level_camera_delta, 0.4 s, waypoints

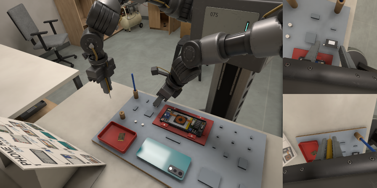R -182 413 527, 0 100 0, 46 0 89, 14. L 28 487 524, -43 86 27, 54 0 84, 51. Camera 552, -7 65 76, 99 10 0

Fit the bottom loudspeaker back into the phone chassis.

R501500499500500500487 L488509516497500496500
